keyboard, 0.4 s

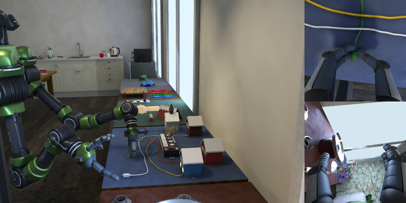R -147 400 868, 86 -12 -49, -10 -99 6, 126, tips 0 -75 146, 12 74 147, -12 74 147. L -113 605 1353, 0 100 0, 20 0 -98, 6, tips 0 12 144, 12 -10 146, -12 -13 147. Camera 622, -1 23 97, 100 2 0

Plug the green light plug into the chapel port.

L> d9 r33 w11 i2 e1 l13 x6
